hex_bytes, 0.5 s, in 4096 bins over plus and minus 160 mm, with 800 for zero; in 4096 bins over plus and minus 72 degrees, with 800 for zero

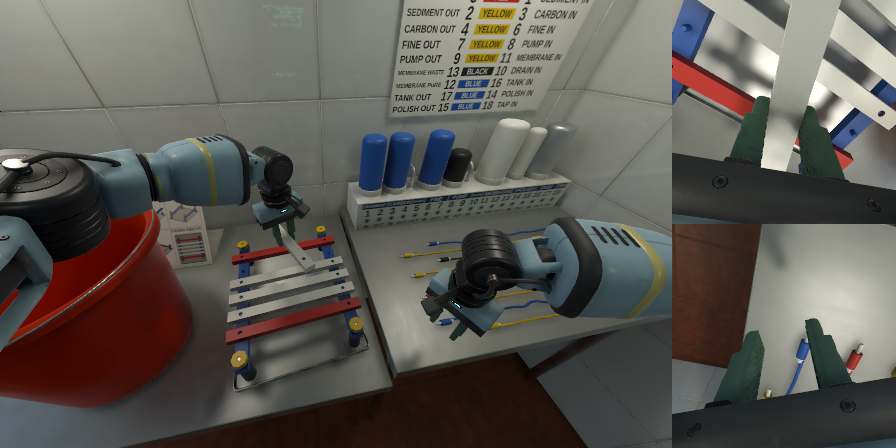R 230 466 226, 0 100 0, -61 0 80, 36. L -136 417 437, 0 100 0, -79 0 -61, 25. Base. Head 0 40. Camera 615, 0 64 77, 100 0 0

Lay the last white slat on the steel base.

800800800800800800AB48087DF85E7FF802744DBF800800800800800
